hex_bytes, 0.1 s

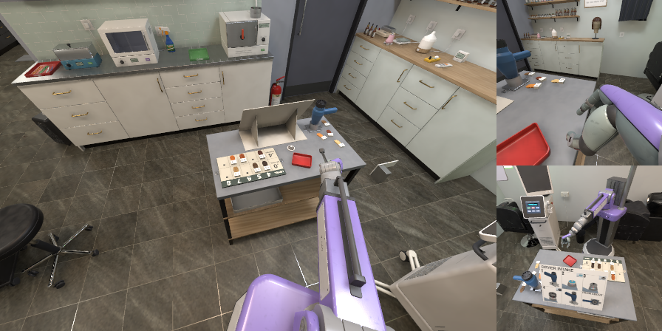R 407 732 623, -15 79 60, 97 -1 25, 18, tips 15 22 122, 15 72 123, 6 36 87, -9 31 78, -18 32 70. Base. Head 20 50. Camera 818, 0 77 64, 100 0 0

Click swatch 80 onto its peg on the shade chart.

8017F67F5800800800D0A8008008008008008008008008008008008008008008008227F3800800800
